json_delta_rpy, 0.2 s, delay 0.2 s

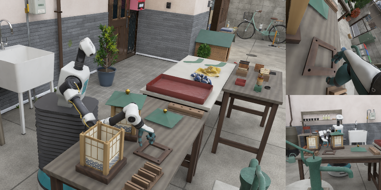R 645 -395 838, 12 -20 -97, 75 66 -4, 57, tips 15 11 124, 24 82 125, 6 83 125, -10 40 66, -22 39 60. Base. Camera 747 -1757 1758, -10 91 -40, 99 14 8

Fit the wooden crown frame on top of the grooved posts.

{"arm": {"position": {"x": 7.9, "y": -6.2, "z": -14.0}, "rotation": {"roll": 1.1, "pitch": 2.0, "yaw": 8.1}}}
